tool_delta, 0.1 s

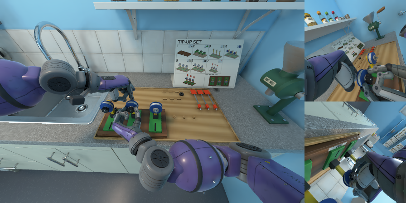R -86 301 261, 2 -5 100, -97 24 3, 29, tips 15 25 124, 24 69 125, 6 68 125, -10 40 66. L -87 281 305, 32 94 14, -74 33 -59, 0, tips 21 -44 80, 17 -51 125, 6 -44 74, -10 -40 66. Base. Head 2 44. Camera 424, 0 69 72, 100 0 0

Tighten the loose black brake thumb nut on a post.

R502502500499501451492t501503500i500497500m500495500r501500500 L499502505499500500500t500500500i499496500m500500501r500500500 B500500500
